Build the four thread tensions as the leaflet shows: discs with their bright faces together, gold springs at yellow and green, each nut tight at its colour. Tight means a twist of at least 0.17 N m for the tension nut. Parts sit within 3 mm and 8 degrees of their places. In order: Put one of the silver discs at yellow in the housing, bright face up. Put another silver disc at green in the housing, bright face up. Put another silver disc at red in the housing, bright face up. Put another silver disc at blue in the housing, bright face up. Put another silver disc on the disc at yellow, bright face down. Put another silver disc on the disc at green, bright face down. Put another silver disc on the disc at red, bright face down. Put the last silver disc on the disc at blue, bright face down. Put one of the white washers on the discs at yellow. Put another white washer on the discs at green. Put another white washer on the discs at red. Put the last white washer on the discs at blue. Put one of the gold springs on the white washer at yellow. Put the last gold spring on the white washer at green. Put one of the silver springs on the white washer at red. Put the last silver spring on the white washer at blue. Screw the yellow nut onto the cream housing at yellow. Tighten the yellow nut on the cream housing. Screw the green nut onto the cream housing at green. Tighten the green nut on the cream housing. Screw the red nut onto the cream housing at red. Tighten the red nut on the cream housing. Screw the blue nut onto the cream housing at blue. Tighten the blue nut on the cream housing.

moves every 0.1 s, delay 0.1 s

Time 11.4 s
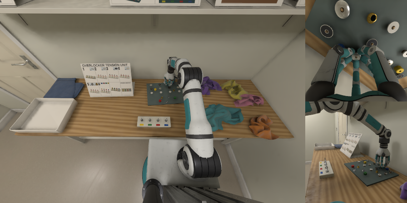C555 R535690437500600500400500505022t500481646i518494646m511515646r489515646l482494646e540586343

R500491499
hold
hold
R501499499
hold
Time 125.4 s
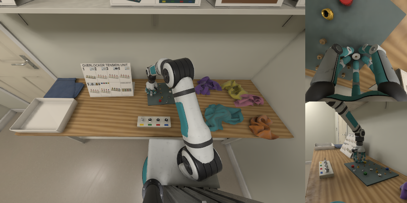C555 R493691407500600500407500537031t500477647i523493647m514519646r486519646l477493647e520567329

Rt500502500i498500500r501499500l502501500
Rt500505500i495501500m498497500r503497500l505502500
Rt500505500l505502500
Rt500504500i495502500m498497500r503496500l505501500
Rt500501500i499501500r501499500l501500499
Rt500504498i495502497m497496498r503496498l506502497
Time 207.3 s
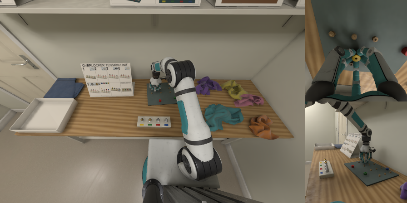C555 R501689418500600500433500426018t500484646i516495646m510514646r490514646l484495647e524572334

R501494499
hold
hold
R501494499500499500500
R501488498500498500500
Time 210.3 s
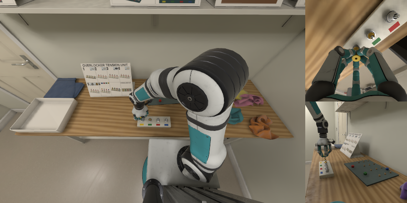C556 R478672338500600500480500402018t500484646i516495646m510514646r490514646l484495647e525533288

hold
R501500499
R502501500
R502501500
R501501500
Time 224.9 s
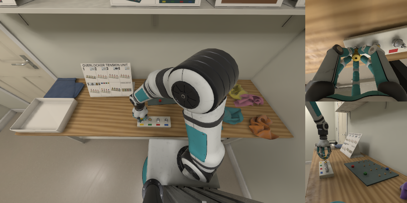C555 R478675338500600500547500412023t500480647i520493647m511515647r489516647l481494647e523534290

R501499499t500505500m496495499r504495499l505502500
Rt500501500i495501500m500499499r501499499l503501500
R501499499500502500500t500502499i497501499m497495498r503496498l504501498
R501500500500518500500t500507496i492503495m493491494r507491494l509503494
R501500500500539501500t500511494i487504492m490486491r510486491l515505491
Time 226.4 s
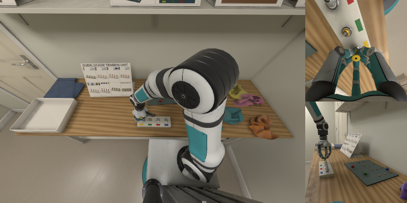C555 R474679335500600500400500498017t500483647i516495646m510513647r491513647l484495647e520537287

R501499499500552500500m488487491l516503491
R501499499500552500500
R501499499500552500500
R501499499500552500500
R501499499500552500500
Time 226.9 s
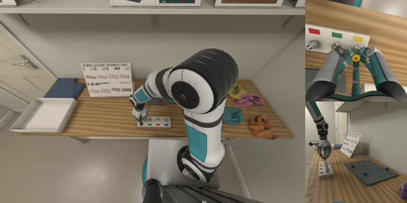C555 R474679335500600501444500583017t500483647i516495646m509513647r490513647l484495647e519538287

R501499499500552500500
R501499499500552501500
R501499499500552501500
R501499499500551500500
R501499499500551500500
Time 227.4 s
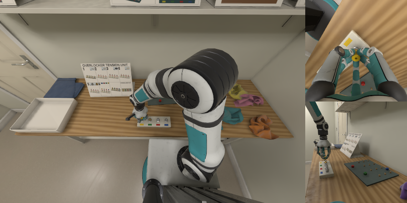C555 R474679335500600500538500593017t500483647i516495646m509513648r490513647l484495647e519538288

R501499499500552500500
R501499499500552500500
R501499499500552500500
R501499499500552500500
R501499499500552500500
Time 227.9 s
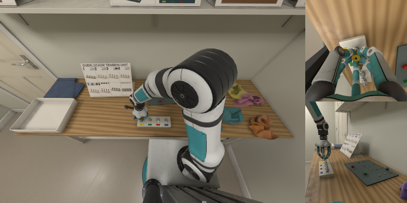C555 R475679335501600500598499519017t500483647i516495646m509513647r490513647l484495647e519538288

R501499499500552500500
R501499499501552500500
R501499499501542500500t500506497i492503496m494492495r505492496l509502496
R501499499500520501500t500501500i499500500m499499500r501499500l501500500
R501499500500503500500t500499500i501500500m500501500r500501500l499500500
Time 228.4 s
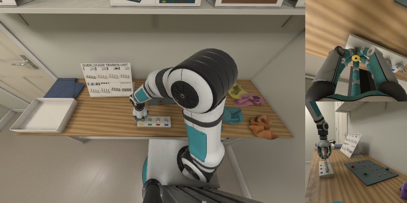C556 R478676338500600500583500444018t500482647i517495647m510514648r490514648l483495647e523534290

R501499499500498500500m500501500
R500500499500487500500t500499499i501500499r500500499l500500499
R501499500500468500500i501500499m501501499r499501499l499500499
R501499500500454500500t500496499i504498499m503503499r497504499l496499499
R501499499500449501500t500494500i506498500m506507498r495507499l493498499
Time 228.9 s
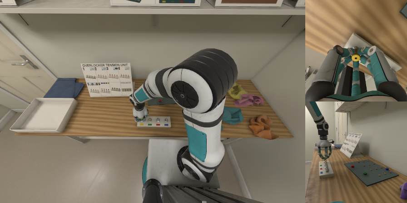C556 R478676338501600500599499484023t500480646i519494646m511516647r488515647l481494647e523535290

R501499499500448500500i505498501m504505500r497505500l495498500
R501499500500448500500t500498500i502499501m502503500
R500499499500449500500
R501499499500449500500
R501499499500448500500m500499500
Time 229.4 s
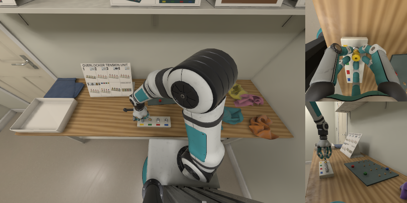C555 R475679335501600500567499574034t500475646i523492647m515520647r485520647l476492646e519538287

R501499500500448501500
R501499500500449500500r500499500
R501500499500449500500
R501500499500449500500
R501499499500449500500
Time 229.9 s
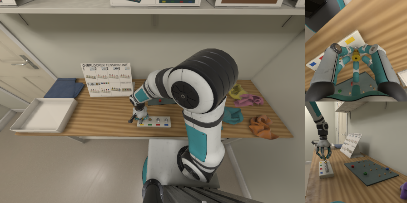C556 R478676338500600500477500597033t500475646i523492647m515520647r485520647l476492646e523534290

R501499499500448500500
R501499499500448500500
R501499500500449500500
R501499500500449500500
R501499499500449500500
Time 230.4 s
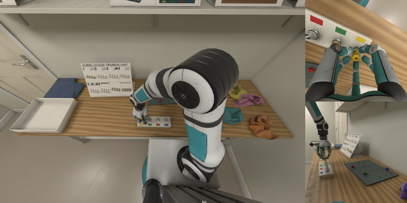C556 R478676338500600500406500534033t500475646i523492647m515520647r485519647l476492646e523534290

R501499499500448500500
R501499499500448500500
R501499499500449500500
R501500500500449500500
R501500500500448500500
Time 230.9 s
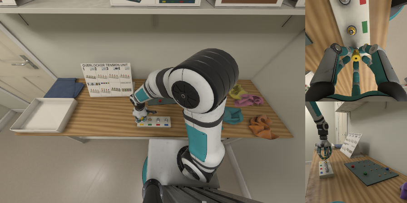C556 R478676338500600499426500433033t500475646i523492647m515520647r485519647l476492646e523535290

R501499499501448500500
R500498499501449500500
R500499499500449500500
R501500499500449500500t500501500i498501500m498498500r502498500l502501500
R501499500500449500500t500504500i495502500m497496500r503496500l504501500
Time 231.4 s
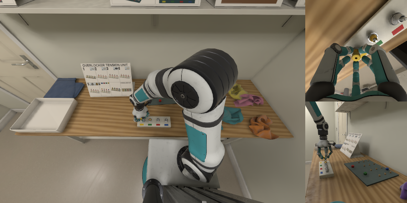C555 R478676338500600500505500400032t500475646i523493647m514519647r486519647l477492647e523535290

R501499500500452500500i495502500m497496500r503496500l505501500
R501499499500470500500t500504500i495502500m497495500r503496500l505501500
Rt500504500i494502500m497495500r504496500l505502500
R501499499500499501500t500504501i494502500m496495500r504496500l505502500
Rt500504500i499500499m499499499r502497499l505502500
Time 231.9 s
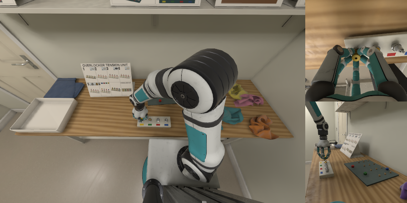C556 R478676338500600500549500413020t500481647i517495648m511514648r490514648l483494647e523534290

R501500500500500500500t500502499i494502497m496496497r503496497l504501498
Rt500505496i489504493m493491493r507491493l509503494
R501499499500504500500t500507495i486504492m491488492r508488492l512504492
R501499499500522500500t500506496i487504493m493489493r507490493l511504493
R501499500500542500500i488504494m493490494r507490494l511504494
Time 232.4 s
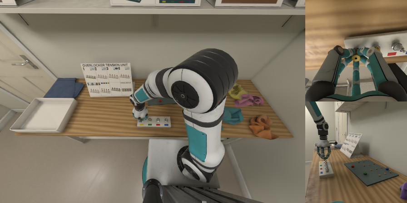C556 R478676338500600500536500407018t500482646i516495647m510513647r490513646l484495646e523535290

R501499500500550500500t500507497i488505493m492490494
R501498500500551500500t500508496i485506492m491489492r508488492l514504492
R501498500500552500500t500509495i484506491m490487491r509487491l515504491
R501499500500552500500
R501499499501552500500
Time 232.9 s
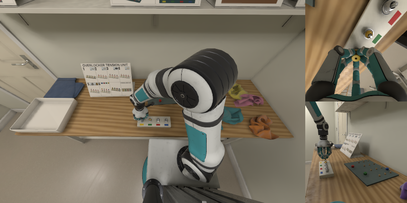C556 R478676338500600499443500418017t500483645i516495647m510513647r490514647l484495646e523535290

R501498499501552500500
R501498500500552500500
R501499500500552500500
R501499500500552500500
R501498499500552500500
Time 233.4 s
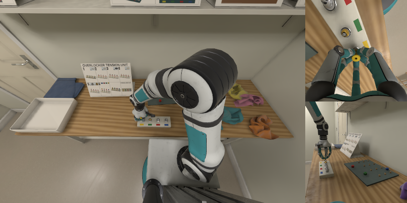C556 R478676338500600500400500503017t500483645i516495647m510513647r490513646l484495646e523535290

R501498499500552500500
R501499499500552500500
R502499499500552500500
R502498499500552500500
R501498499500552500500
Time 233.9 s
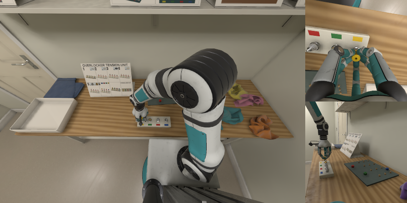C555 R474679335500600500447500585017t500483645i516495647m510513647r490513646l484495646e519538288

R501499499500552500500
R501499499500552500500
R501498499500552500500
R501498499500551500500
R501499499500551500500
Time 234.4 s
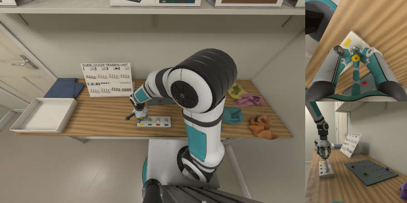C555 R475679335500600500550500586017t500483645i516495647m510513647r490513646l484495646e519538288

R501498499500552500500
R501498499500552500500
R501499499500552500500
R501499499500552500500i484507490r509486491
R501498499500552500500
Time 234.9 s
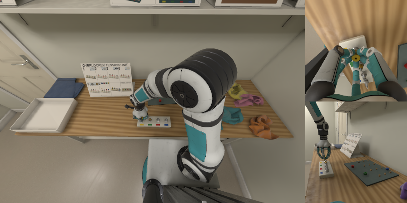C555 R475679335500600500599500515017t500483645i516495647m510513647r490513646l484494646e519538288

R501498499500552500500
R501499499500552500500t500508496i485507491m491488492r508487492l515504492
R500498499500538500500t500504498i493503496m495494496r504494496l507502496
Rt500499500i500499500m501500500r501500500l500501500
R501499499500501500500r500501500l499500500
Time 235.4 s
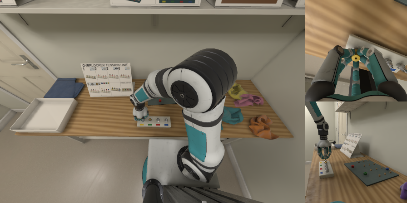C555 R475679335500600499583500445019t500482646i517495647m510514647r490514647l483494646e519538288

R501499499500497500500t500499500i501500500m500501500
R501499499500484500500m500500499r499500499l499500499
R501499499500464500500t500499499i501500499m501501499r499501499l499500499
R501499500500452500500t500495499i505498499m503504499r497505499l495498499
R500499500500449500500t500494500i507497499m505506500r497505500l495498500
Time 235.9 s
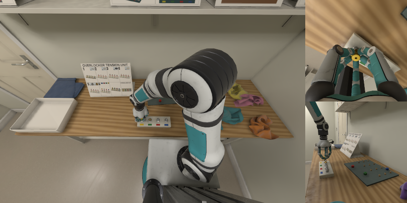C555 R475679335501600500599499489024t500479645i519494647m512515646r488516646l481494646e519538288

R500499499500448501500t500496501i505498500m503505500l496499501
R501499499500448501500
R502499499500449500500
R501499499500449500500
R501499500500448500500i499500500
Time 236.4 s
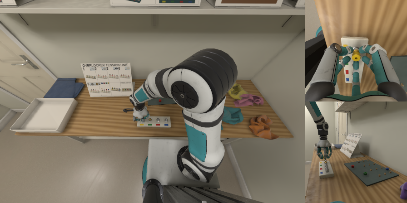C556 R478676338500600500565500576033t500475646i524492647m515520646r486520646l477493647e523535290

R501499500500448500500
R501499499500449500500
R501500499500449500500
R501500499500449500500m500499500
R501499499500449500500
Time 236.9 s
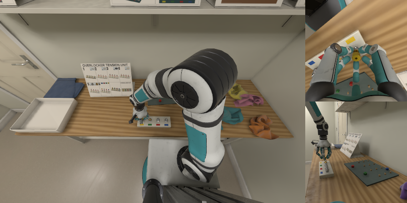C556 R478676338500600500473500596033t500475646i523493647m515520646r486520646l477493647e523535290

R501499500500448500500
R501499500500448500500
R501499499500449500500
R501499499500449500500
R501499499500448500500
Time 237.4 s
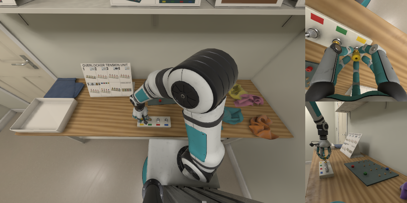C555 R475679335500600500404500529033t500475646i523493647m515519646r486520646l477493647e519538288

R501499499500448500500
R501499499500449500500
R501499500500449500500
R501499500500449500500
R501499499500449500500
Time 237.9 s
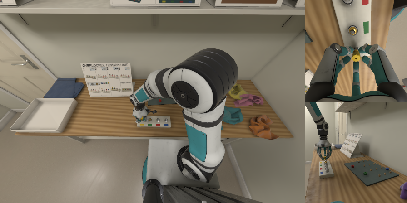C556 R478676338500600500422500437033t500475646i523493647m515519646r486520646l477493647e523535290

R500499499500448500500
R500499499500448500500
R501500499500449500500
R501499500500449501500t500502500i498501500m499499500r501498500l503501500
R501499500500448501500t500504500i495502500m497497500r502497500l505501500
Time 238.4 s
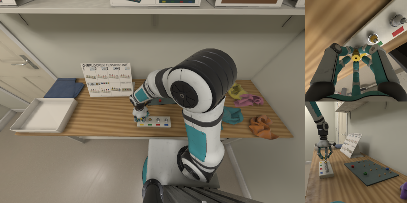C556 R478676338500600499509499400032t500476646i523493647m515519646r486519646l477493647e523535290

R501499499500455500500t500504500r502497500
R501499499500475500500t500504500i495501500m497497500r503496500l505502500
Rt500504500i495501500m497497500l505502500
R501499500501499500500t500504500i495501500m498496500r503496500l505502500
Rt500504500i499500499m498496500r503496500l501500499
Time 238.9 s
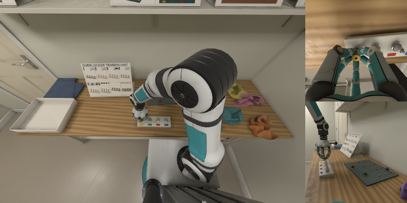C556 R478676338500600500550500413021t500482646i517495647m511515647r489515647l483495648e523535290

Rt500501500i498501499m500499500r501499500l503501499
R501500499500507500500t500504498i491503495m496494496r504494496l509503495
R501500499500525500500t500509494i484505491m492489491r508488491l516505491
R501500499500541500500t500513492i479507487m488484488r512483487l521507487
R501499499500547501500m488485489
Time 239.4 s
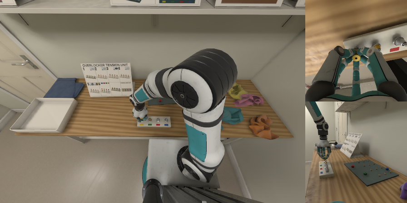C556 R478676338500600500517500401017t500483646i516494646m511513646r490514646l484495647e523535290

R501499499500548501500m488486490r511485489l520506488
R501499499500549500500
R501499499500549500500
R501499499500548500500
R501499499500548500500
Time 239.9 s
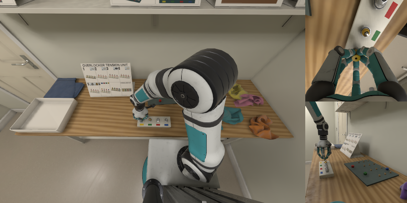C555 R475679335500600500432500426017t500483646i516494646m510513646r490514646l484495647e519538288

R501499499500549500500
R501499499500549500500
R501499499500548500500
R501499499500548500500
R501499499500549500500
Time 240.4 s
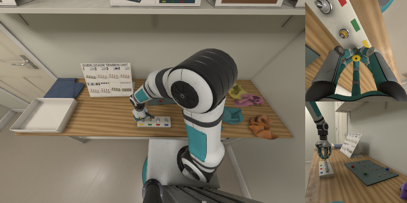C555 R475679335500600500400500510017t500483646i516494646m510513646r490514646l484495647e519538288

R501499499500549500500i481508488m487487489l520505488
R501499499500548501500
R501499499500548501500
R501499499500549500500
R501499499500545500500
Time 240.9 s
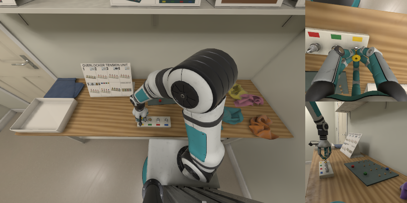C555 R475679335500600500448500586017t500484645i516495646m510513646r490514646l484495646e519538288

R501499499500535500500
R501499499500526500500
R501499499500522500500
R501499499500521500500r510484489l520503488
R501499500500522500500
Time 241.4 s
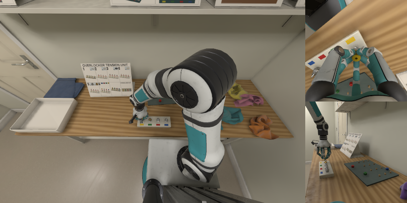C555 R475679335500600500499500600017t500484645i515494646m511513646r491514646l484496646e519538288

R501498500500522500500
R501498499500521500500
R501499499500521500500i481510488m486487489r508483489l520502488
R501499499500522500500
R501498499501522500500
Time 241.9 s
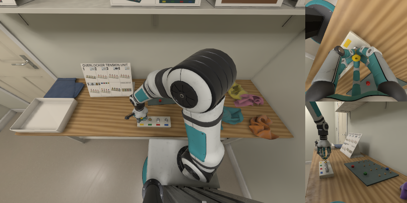C555 R475679335501600500539500592017t500484645i515493647m511513646r492514646l485496646e519538288

R501499500501522500500i482512488m485488489l520501489
R501499500500522500500
R501498500500522500500r507483489l521500489
R501499500500522500500
R501499500500522501500
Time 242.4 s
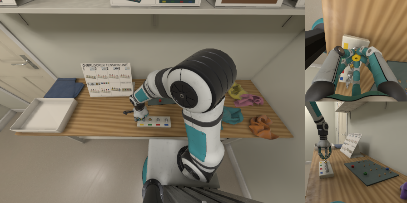C555 R478676338501600500573500568017t500483646i515493647m511513646r492514646l485496647e522535290

R501498500500522500500t501512493i482513487m484489489r506482489l521499488
R501499500500522500500t501512493i482514487r505481489l521497488
R501499499500519500500t501512493i482515487m482491489r504481489l522495488
R501498499500511500500
Rt501512493i483516487r503480489l523493487
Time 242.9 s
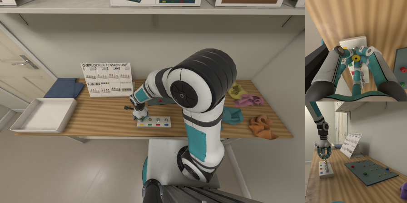C556 R478676338500600499591500541017t500483645i515492646m512512645r493515646l484498647e522535290

hold
R501498499501501500500t501512493i484517487m481492489r502479489l523492487
hold
hold
Rt501512493i484518487m481492489r502479489l523492487
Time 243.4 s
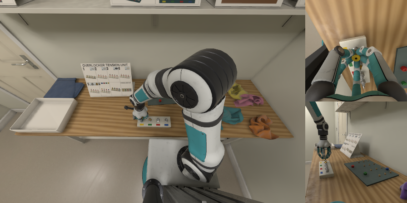C555 R475679335500600500591500542017t500483645i515493646m511512645r492514646l484497647e519538288

hold
hold
hold
Rt501512493m482492490r501479489
hold
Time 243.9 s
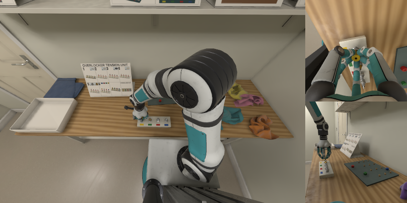C555 R475679335500600500591500542017t500483646i516496646m510513645r492514646l484497647e519538288

hold
Rt501507497i491506495m492495496r503491496l512499495
Rt500501500i500499500m501500500r501500500l500501500
Rt500499500r500501500l499500500
R501498499i501500499m500500499
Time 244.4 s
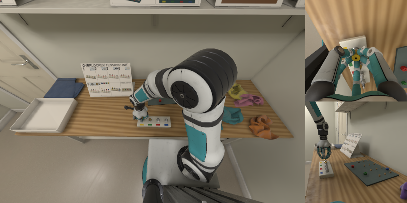C555 R475679335500600500591500541021t500481646i518495647m512514646r492516646l482497647e519538288

Rt500499499m500501499r499500499l500498499
Ri501501499r499500499l499498499
Rt500495500i505499500m502504500r496503500l496497500
Ri506498500m502505500r495504500l494497500
Rm502504501r496503501l496497500
Ri502498500
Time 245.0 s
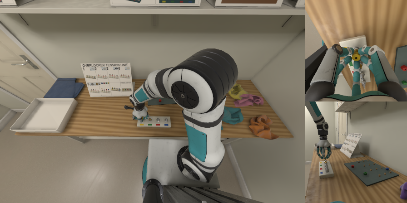C556 R478676338500600500592500540029t500477646i522494646m513518645r488519646l478494647e523535290

Rm501501501
Rr499500500
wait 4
R501500500
hold
hold
hold
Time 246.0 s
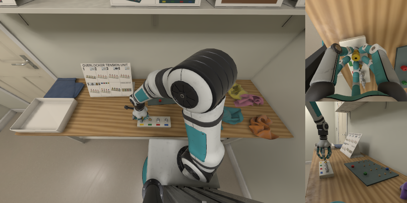C556 R478676338500600500592500540032t500476646i523492646m514519647r486520647l477492646e523535290

R501497499
R501493499
R501488499500498500500
R501484500500494500500
R504485502500489500500
R509488506500484500500
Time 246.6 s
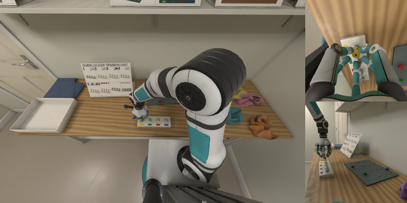C555 R475674335500600500589500546032t500476646i523492646m514519647r486520647l477492646e523536284

R516491511500479500500
R521494516500475500500
R527497520500470500500
R531498523500467500500
R533499525500464500500
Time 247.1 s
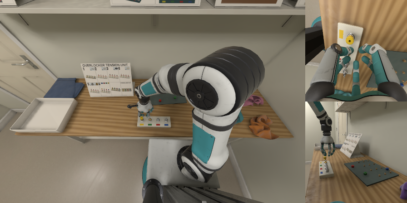C555 R489667347500600500558500581032t500476646i523492646m514519647r486520647l477492646e531532288

R534500525500461499500
R533499524500460499500
R531499523501460500500
R531499523501460500500
R531499523501459499500
